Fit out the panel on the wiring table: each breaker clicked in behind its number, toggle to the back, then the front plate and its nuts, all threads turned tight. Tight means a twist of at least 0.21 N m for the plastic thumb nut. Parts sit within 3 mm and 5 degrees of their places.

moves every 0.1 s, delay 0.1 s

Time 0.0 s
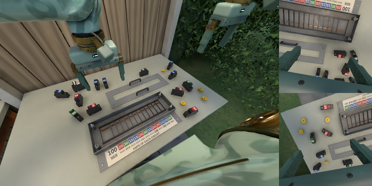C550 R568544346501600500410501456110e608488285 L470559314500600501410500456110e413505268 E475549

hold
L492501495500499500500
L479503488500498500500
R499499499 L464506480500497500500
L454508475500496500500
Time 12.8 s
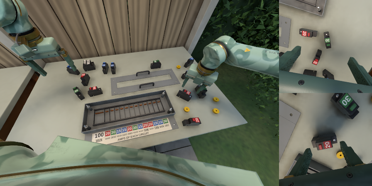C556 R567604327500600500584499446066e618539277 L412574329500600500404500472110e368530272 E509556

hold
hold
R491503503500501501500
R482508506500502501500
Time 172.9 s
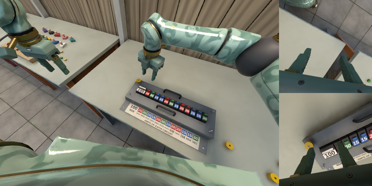C556 R514593337500600501576501435051e574537302 L411574329500600500402500521066e368531272 E509556

R554499467499486500500
R554500468499486500500
R554500468499486500500
R554499468499487500500
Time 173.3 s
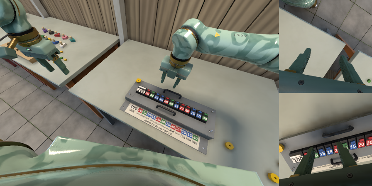C556 R537592323499600501588501452051e600535292 L411574329500600500402500521066e368531272 E509556

R554499468499487499500
R554500467500487499500
R554500467500488500500
R553500468499490500500
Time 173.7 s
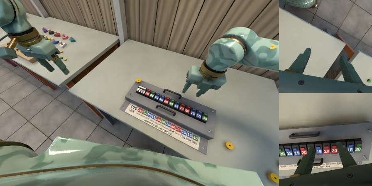C556 R561592310499600501595502470051e621534274 L411574329500600500402500521066e368531272 E509556

R548499472499492500500
R541500475499494500500
R528500483499496499500
hold
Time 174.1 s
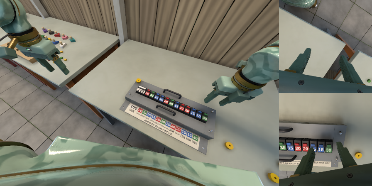C556 R580592299498600501598502480051e633534251 L411574329500600500402500521066e367531272 E509556

R502500499
R500500500500500500500
hold
hold
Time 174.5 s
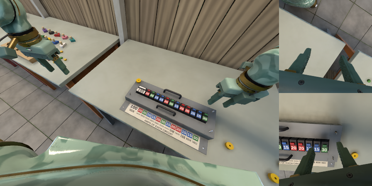C556 R582591298499600500598501481051e635534247 L411574329500600500402500521066e368531272 E509556

B498497496
R500500500 B494491487
B489483474
B484475462
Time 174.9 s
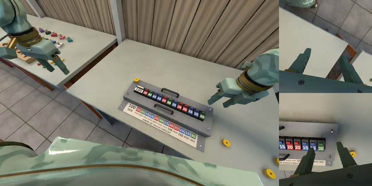C557 R582591298499600500598501481051e634534249 L411574329500600500402501521066e367531271 E509556

B479470453
B476466447
B475464444
B475465445
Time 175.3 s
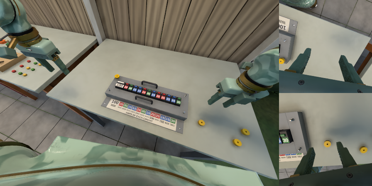C556 R582592298499600500598501481051e632534252 L411574329500600500402500521066e365531270 E509556

B477468450
B481472457
B485478467
B491487480
